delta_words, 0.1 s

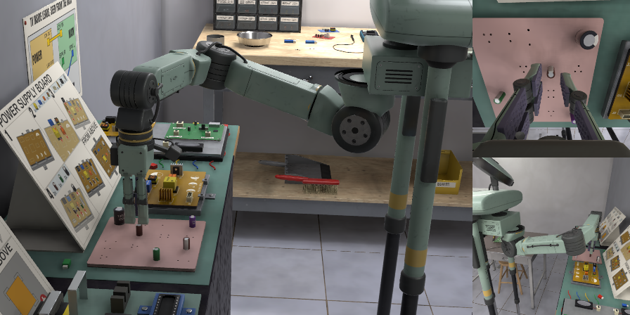R -180 608 1236, 0 100 0, 7 0 100, 25. Base. Camera 669, 1 37 93, 100 -2 0

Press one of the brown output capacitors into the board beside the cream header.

R left 1 down 7
